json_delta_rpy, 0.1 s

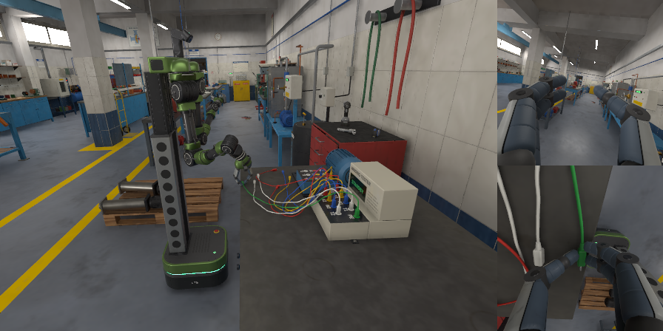R 376 -442 956, -3 7 -100, -98 -21 1, 6, tips 0 -10 144, 12 13 146, -12 13 146. L 205 691 1328, -18 89 42, 98 15 11, 40, tips 0 29 146, 12 -28 147, -12 -28 146. Base. Camera 336 -1722 1531, 5 94 -35, 100 -7 -3

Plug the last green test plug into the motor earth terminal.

{"right": {"position": {"x": 0.0, "y": 0.3, "z": 8.6}, "rotation": {"roll": -1.7, "pitch": -1.8, "yaw": 0.9}, "grip": 0.00}}
